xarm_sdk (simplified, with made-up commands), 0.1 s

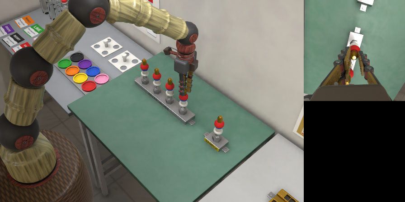R 673 -80 162, 0 -1 -100, -96 -29 0, 19. Base. Camera -88 -809 1203, 43 53 -73, 76 -65 -3
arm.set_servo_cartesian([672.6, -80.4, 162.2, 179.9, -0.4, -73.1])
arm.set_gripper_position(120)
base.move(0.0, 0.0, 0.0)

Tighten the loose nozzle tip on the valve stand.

arm.set_servo_cartesian([672.7, -79.6, 162.5, 180.3, 0.1, -101.6])
arm.set_gripper_position(2)
